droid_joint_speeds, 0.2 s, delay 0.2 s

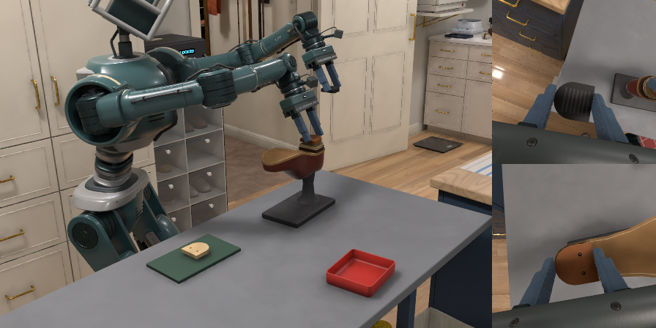R joints 102 -1 -94 72 -105 93 97, 549 41 207, 43 -19 -88, -42 -91 -1, 51. L joints 93 48 -66 87 -96 89 13, 578 253 299, 43 -19 -88, -42 -91 -1, 48. Torso joints 413. Base. Camera 753 -1478 687, -24 91 -34, 97 24 -3

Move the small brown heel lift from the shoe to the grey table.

[0.20, 0.49, 0.14, 0.46, 0.13, 0.16, -0.12, 0.63, 0.00, 0.00, 0.00, 0.00, 0.00, 0.00, 0.00, 0.65, 0.000, 0.000, 0.000, 0.00]
